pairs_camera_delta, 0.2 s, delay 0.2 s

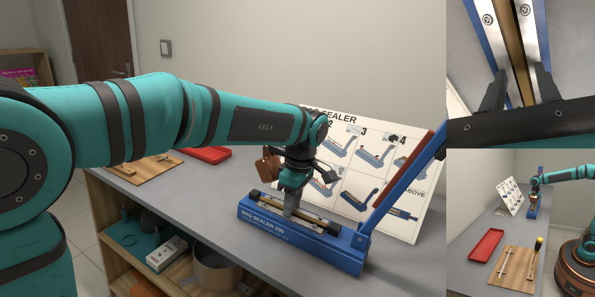R 178 154 716, -3 91 42, -61 32 -73, 38. Base. Camera 518, 2 -91 -42

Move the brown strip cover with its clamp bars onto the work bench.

position x=+0 y=+1 z=+0 grip=-36
